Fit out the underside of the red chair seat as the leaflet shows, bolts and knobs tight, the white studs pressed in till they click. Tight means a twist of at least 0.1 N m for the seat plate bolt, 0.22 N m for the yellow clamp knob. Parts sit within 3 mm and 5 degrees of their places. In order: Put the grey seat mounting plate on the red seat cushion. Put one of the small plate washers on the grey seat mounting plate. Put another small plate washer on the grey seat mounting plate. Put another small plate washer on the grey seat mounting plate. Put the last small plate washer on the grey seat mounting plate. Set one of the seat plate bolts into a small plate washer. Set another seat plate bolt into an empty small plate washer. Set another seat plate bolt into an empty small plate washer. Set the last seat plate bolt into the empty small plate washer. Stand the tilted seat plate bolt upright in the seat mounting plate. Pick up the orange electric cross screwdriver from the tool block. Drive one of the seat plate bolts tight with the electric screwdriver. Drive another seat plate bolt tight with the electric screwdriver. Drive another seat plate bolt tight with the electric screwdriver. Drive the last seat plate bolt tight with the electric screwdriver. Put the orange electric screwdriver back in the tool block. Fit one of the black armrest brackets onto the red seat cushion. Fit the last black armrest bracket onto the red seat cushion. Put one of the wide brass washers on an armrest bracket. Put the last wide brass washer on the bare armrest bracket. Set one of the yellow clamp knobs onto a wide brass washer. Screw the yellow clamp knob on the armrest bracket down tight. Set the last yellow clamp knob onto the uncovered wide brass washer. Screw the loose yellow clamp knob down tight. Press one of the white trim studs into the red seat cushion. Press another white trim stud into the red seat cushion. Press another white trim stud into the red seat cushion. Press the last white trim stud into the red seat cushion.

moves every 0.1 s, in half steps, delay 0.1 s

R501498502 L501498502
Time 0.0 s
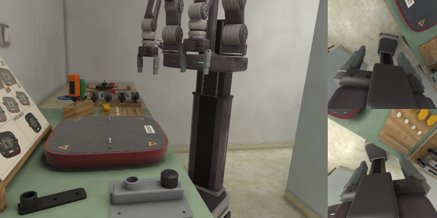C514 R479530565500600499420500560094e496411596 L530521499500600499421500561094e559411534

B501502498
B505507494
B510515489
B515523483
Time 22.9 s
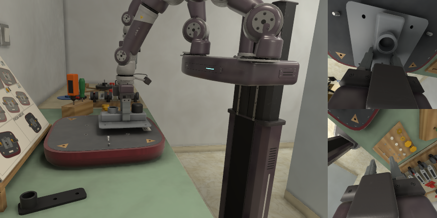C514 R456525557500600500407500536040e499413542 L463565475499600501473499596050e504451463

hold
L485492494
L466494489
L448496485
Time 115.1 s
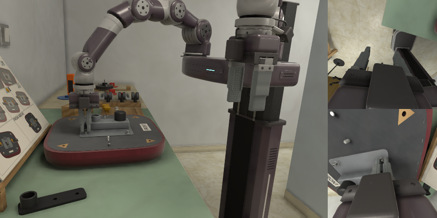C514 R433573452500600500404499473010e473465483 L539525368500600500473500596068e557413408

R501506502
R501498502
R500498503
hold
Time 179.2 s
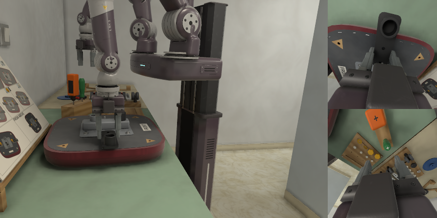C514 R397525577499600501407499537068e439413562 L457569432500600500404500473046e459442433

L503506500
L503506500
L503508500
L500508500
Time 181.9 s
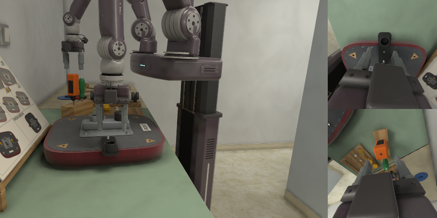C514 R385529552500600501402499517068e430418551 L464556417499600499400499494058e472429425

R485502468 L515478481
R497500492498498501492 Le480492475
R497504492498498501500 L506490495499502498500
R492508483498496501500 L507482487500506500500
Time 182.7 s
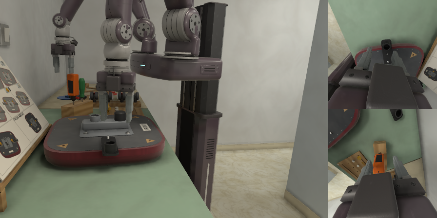C514 R380533543499600500400499509060e426421546 L468548411499600500400499504058e479424424

R489512476500494503500 L512478480499508498500
R489512476500494500500 L512476480500508500500
R480534458500490500500 L520458464500516500500
R466564433498482501500 L532432440500526500500
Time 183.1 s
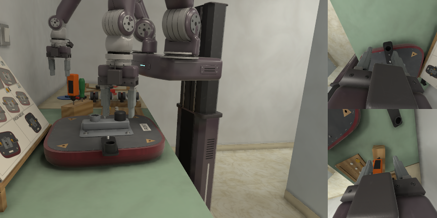C514 R376538535499600501400499503060e421426541 L471542405500600499401500514058e485419424

R459584418498480501500 L536424429500530500500
R459588415500480500500 L534428433500528500500
R459590415498480501500 L528444448499522498500
R458590416498478501500 L521460466499516498500
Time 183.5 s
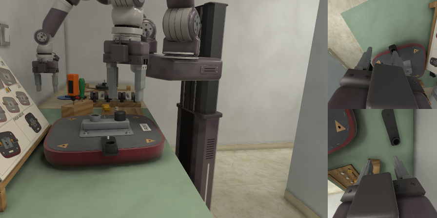C514 R367556517500600501401500488060e410444530 L478527391499600499406500533058e495412427

R460586419498480501500 L512476480499510498500
R465576429498482504500 L505490494
R473562445498486504500
R484546467498492501500
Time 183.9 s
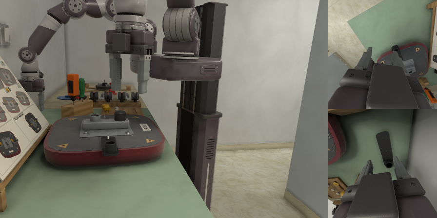C514 R360573502500600501403500475060e404465520 L479524388500600499407500537058e497411427

R493528485498496501500
R498516497
R498508501
hold
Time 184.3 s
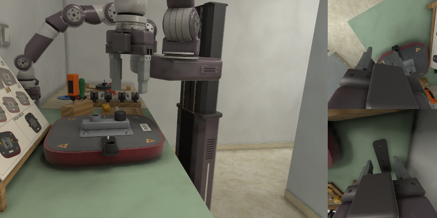C514 R359578499499600500404499473060e404470519 L479524388500600499407500537058e497411427

hold
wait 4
L501498504
hold
hold
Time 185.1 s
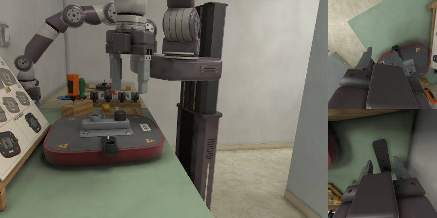C514 R358578499499600500404499473060e404470519 L479524388500600499407500537058e497411427

R501512504500498500500
R501528504500494500500
R501542504
R500546503
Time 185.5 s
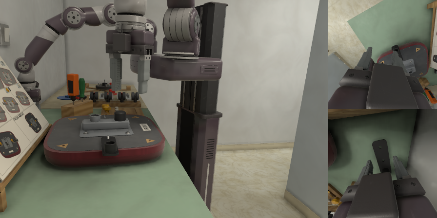C514 R358581500499600500404499471060e403473519 L479524388500600499407500537058e497411427

R501540502
R501530502
R501516502
hold
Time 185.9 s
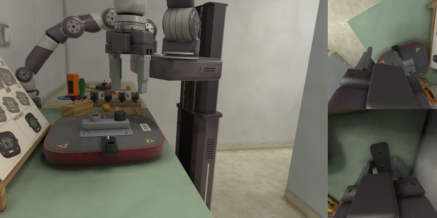C514 R358590500499600500404500471060e403481519 L479524388500600499407500537058e497411427

hold
R501498502498500501460
R501498502498500501460
R501498502500500500460
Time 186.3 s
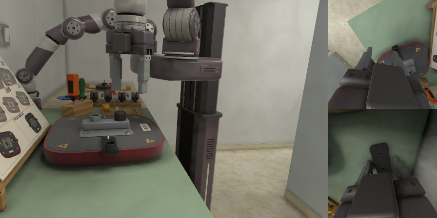C514 R358591500499600500404499471047e403482519 L479524388500600499407500537058e497411427

R501498502500500500490
R501498502500500500490
R501498502500500500490
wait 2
R506478505
R514454512
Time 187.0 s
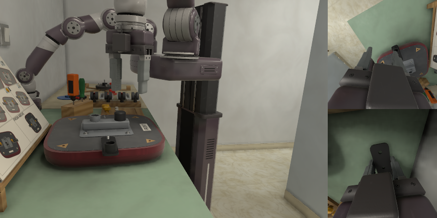C514 R358591500499600500404499471046e403482519 L479524388500600499407500537058e497411427

R528430526500504500500
R545414541500508500500
R552412548502508499500
R551416546502506499500
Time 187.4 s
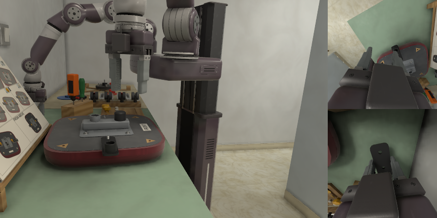C514 R365576506498600499403498474046e406459523 L479524388500600499407500537058e497411427

R541436537502504499500
R527456525502504499500
R514478512
hold
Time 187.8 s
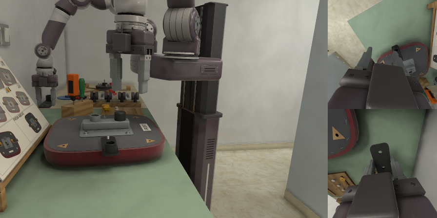C514 R372564513498600500403498478046e410448526 L479524389500600499407500537058e496411427

R501496502
hold
hold
hold
B498502500
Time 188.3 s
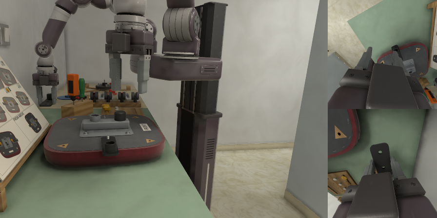C514 R373564513499600500403499478046e410448526 L479524389500600499407500537058e497411427

B490509500
B480518500
B470527500
B462534500
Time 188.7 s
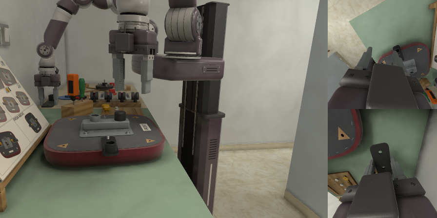C514 R376565512500600500403500477046e416448524 L483524387501600498407501537058e502411426

B457539500
B455541499
B455541499
B459537500
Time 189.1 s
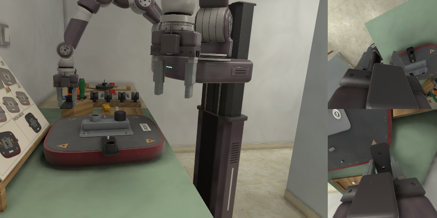C514 R401564504499600500403499478046e438447517 L507524379500600499407500537058e524411418

B465532500
B474524500
B483515500
hold
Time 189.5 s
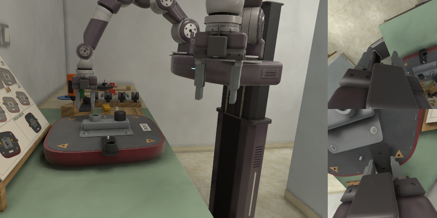C514 R421564497498600500403499478046e457448510 L527524372500600499407500537058e544411411

hold
hold
hold
hold
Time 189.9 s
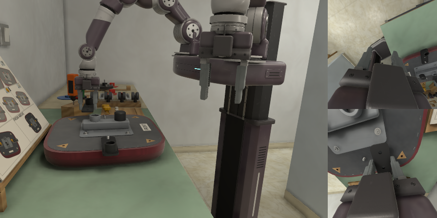C514 R421565497499600500403499478046e459448510 L527524372500600499407501537058e546411411

hold
hold
hold
hold
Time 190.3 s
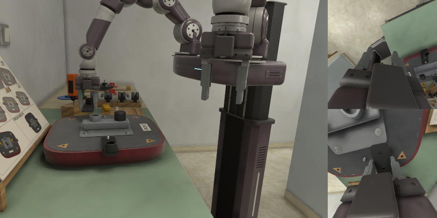C514 R422564496499600500403499478046e460448510 L529524372500600499407500537058e546411411

hold
R519498515500498500500
R538502529500496500500
R553506545500496500500
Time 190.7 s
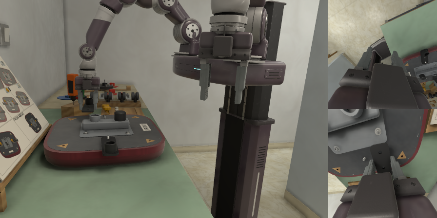C514 R423564497499600500403499477046e460447510 L528524372500600499407501537058e546411411

R559508553500494500500
R549512543
R532514528502498499500
R515512513503498500500
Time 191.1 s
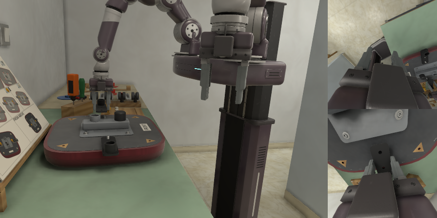C514 R435567507499600499404499473046e462445515 L529524372500600499407500537058e546411411

R506508505
R503502500
R501498502500500500500
hold
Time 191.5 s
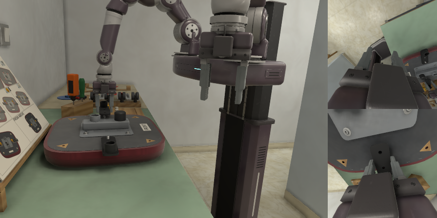C514 R436569508499600500404499473046e461446515 L528524372500600499407500537058e546411411

hold
R501498502
R501502502
R501504502
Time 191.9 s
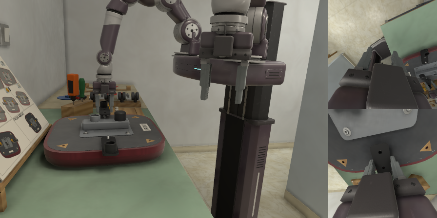C514 R436569508499600500404499473046e461446515 L528524372500600499407500537058e546411411

R503506500
R500508500
R500508500
R501506502
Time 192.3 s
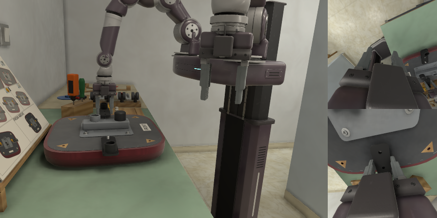C514 R436571508499600500404499473046e460448515 L528524372500600499407500537058e546411411

R502506503
R501506502
R501506502
R501508502
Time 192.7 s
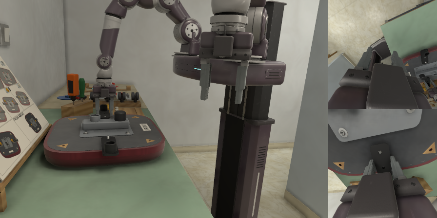C514 R436574508499600500404499473046e460450515 L528524372500600499407500537058e546411411

R501508502
R503506500
hold
R501496502
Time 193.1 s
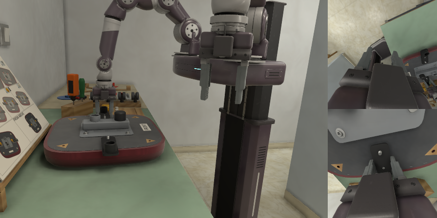C514 R436576508499600500404499473046e459451515 L528524372500600499407500537058e546411411

hold
hold
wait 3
R501498502500500500512
hold
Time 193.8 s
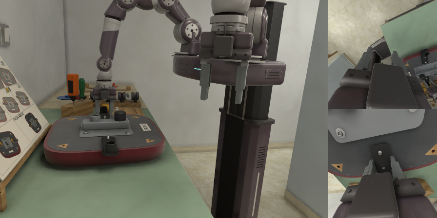C514 R436576508499600500404499473046e459451515 L528524372500600499407500537058e546411411

hold
hold
hold
R501490504500502500500
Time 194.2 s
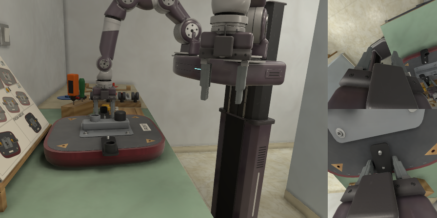C514 R436575508499600500404499473058e459451515 L528524372500600499407500537058e546411411

R502472509500504500500
R498456527500514500500
R494444551500530500479
R490452571500546500500
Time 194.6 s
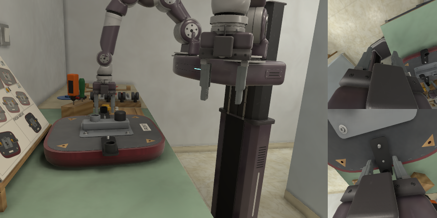C514 R435569512499600500402499481056e460447517 L528524372500600499407500537058e546411410

R487472584500556500500
R486494592500562500500
R485508598500564500500
R484522601500564500500
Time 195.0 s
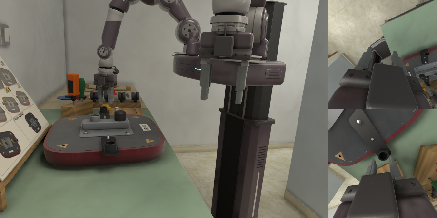C514 R432564533499600500404499528037e461442533 L528524372500600499407500537058e546411410

R486536599502566499500
R486542592502562499500
R487540584500556500500
R491534563500542500500
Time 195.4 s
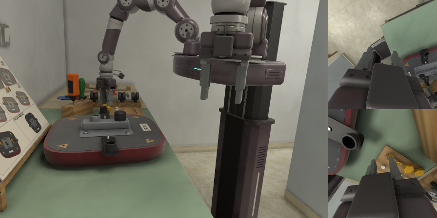C514 R428573553499600499426500567037e458451547 L528524372500600499407500537058e546411410

R497528535503524500500
R499522516503510500500
R501514504
R501508502
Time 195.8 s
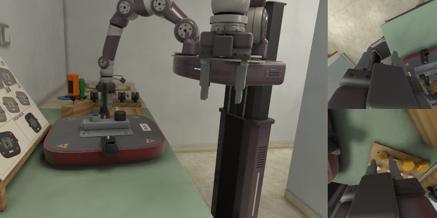C514 R428578558500600500434500575037e456456550 L528524372500600499407500537058e546411410

hold
hold
R502500499
R502514499
R500528500
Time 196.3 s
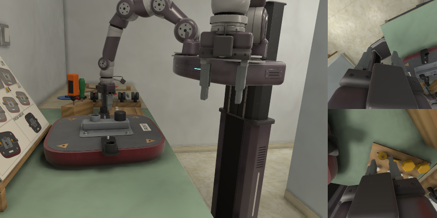C514 R428579558500600500434500575037e456458550 L528524372500600499407500537058e546411410

R500532500
R500528500
R500516500
hold
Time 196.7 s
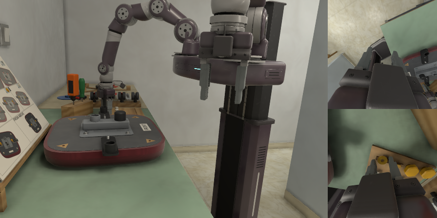C514 R428585558500600500434500575037e454463551 L528524372500600499407501537058e546411410

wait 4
R500500500
hold
R503500500
R503502500
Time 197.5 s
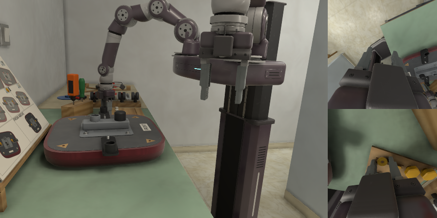C514 R427586557500600500434500575037e454463551 L528524372500600499407500537058e546411410

hold
R503500500500500500497
hold
hold
R501500502500500500497
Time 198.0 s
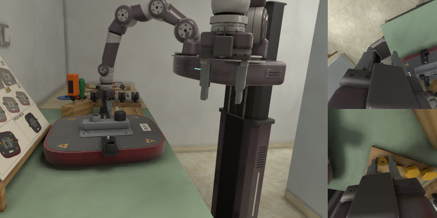C514 R427586557499600500434499575034e454463551 L528524372500600499407500537058e546411410

hold
R501500502500500500497
hold
hold
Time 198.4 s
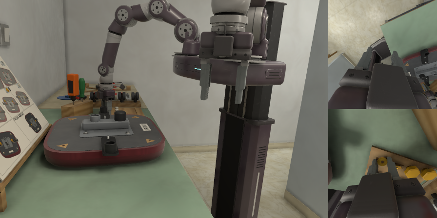C514 R427586558500600500434500575029e454463551 L528524372500600499407500537058e546411410

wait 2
R502482493500498500500
R505464484500496500500
R511444461500488500500
R515432441500482500500
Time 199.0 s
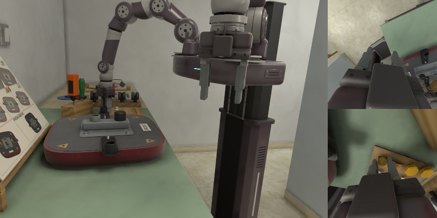C514 R428579553499600500431499572029e456457547 L528524372500600499407501537058e546411411

R517426421500476500500
R520428411500474500500
R523446399499470498500
R525468389499466498500
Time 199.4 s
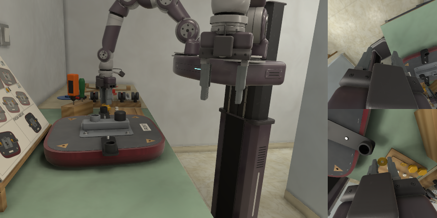C514 R431566537499600501420498560029e459445538 L528524372500600499407501537058e546411411

R526488384499464498500
R525502385497462500500
R523512393497466500500
R520516408497474500500
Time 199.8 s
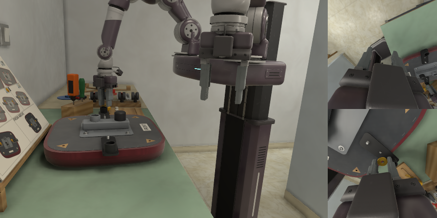C514 R436565510499600501406499534029e463442517 L528524372500600499407501537058e546411411

R513518435497482500500
R509518463497488500500
R505516484
R502512496
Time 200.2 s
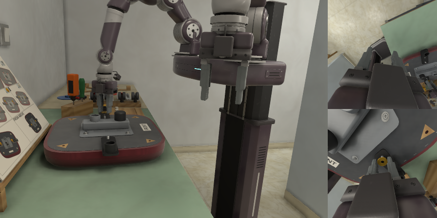C514 R439569500499600500403499525029e463446510 L528524372500600499407500537058e546411411

R500506500
hold
hold
hold
R501500502
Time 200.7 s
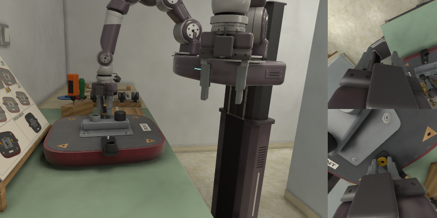C514 R438569500499600499403499525029e463446510 L528524372500600499407500537058e546411411

R501506504
R501510504
R501510502
R501508502
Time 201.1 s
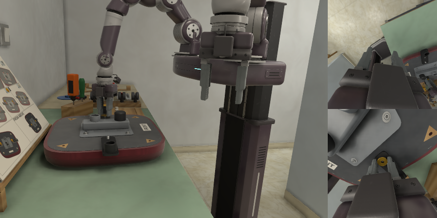C514 R438571500499600499403500525029e462448510 L528524372500600499407500537058e546411411

R501510502
R501510502
R501510502
R501506502
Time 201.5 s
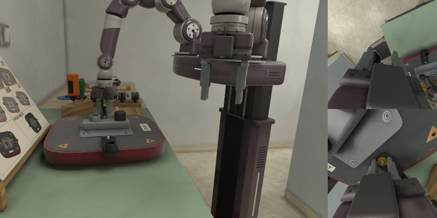C514 R438574500499600499403499525029e461450509 L528524372500600499407500537058e546411411

R501502502
hold
hold
R501498502
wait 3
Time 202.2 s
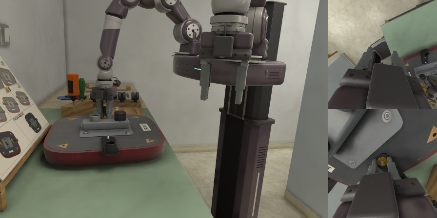C514 R438574500499600499403499525029e461450509 L528524372500600499407500537058e546411410

R501500502500500500507
hold
hold
hold
R502494506500502500500
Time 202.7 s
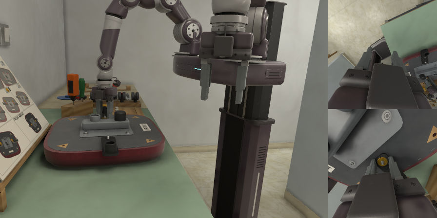C514 R438574500499600500403499525036e461450509 L528524372500600499407500537058e546411410

R499476516500506500500
R496460534500514500500
R490452566500528500500
R484456596500542500497
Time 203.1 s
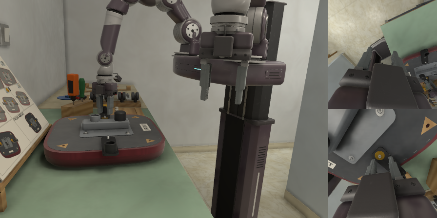C514 R437567508499600500407499536036e463444515 L528524372500600499407500537058e546411411

R482474618500554500500
R479492630500562500500
R476504632502564499500
R478516631502562499500
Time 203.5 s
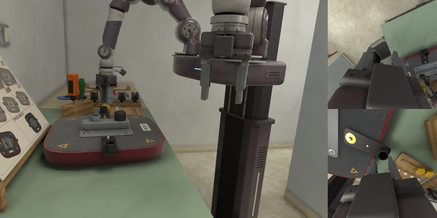C514 R432564534499600499430500572033e461442534 L528524372500600499407500537058e546411410

R479530630503560500500
R480538624503556500500
R481540616503554500500
R485538595503544500500
